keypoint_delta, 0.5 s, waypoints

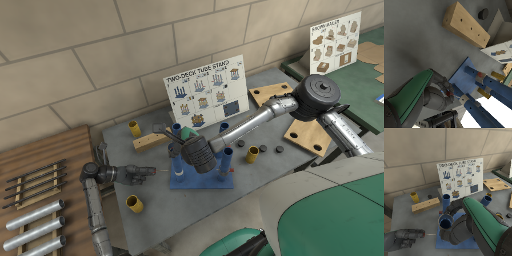R -76 508 313, -51 85 8, 30 9 95, 37, tips 15 20 124, 24 71 125, 6 72 125, -10 43 56, -22 42 51. L -189 680 314, 100 2 1, 2 -94 -33, 5, tips 15 -36 124, 24 -54 125, 6 -57 125, -10 -43 56, -22 -42 51. Base. Camera 770, -3 79 61, 100 4 0

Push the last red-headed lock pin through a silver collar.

R498611502507503512499501484t501510498i500494499m500494499r500500500l500500500 L500500500500504502501495499t501490497i498504499m501505498r500500500l500500500 B500500500
